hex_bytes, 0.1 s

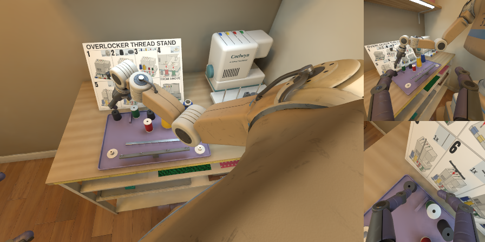R -261 516 510, -35 88 33, 66 -2 75, 54, tips 0 -35 145, 0 36 146. L -317 332 61, 65 13 74, 75 2 -66, 126, tips 0 75 146, 0 -74 147. Base. Head -48 52. Camera 603, 0 79 62, 100 0 0

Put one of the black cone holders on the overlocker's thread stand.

83277083082E8117CA926800800800800800800800800800800800800000800800800800800800800800800800800
